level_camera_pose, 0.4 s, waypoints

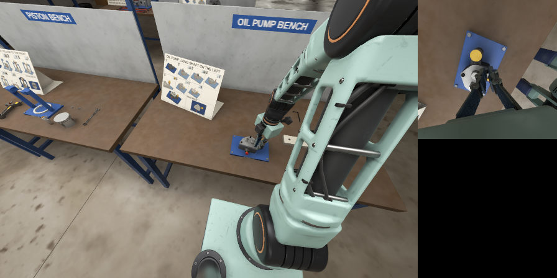R 246 588 379, 1 100 0, 39 -1 -92, 8. Base. Camera 672, 0 82 58, 100 0 0
R562647345501600500539499408008 B500500500

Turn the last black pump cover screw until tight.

R562647345500600500499500400000
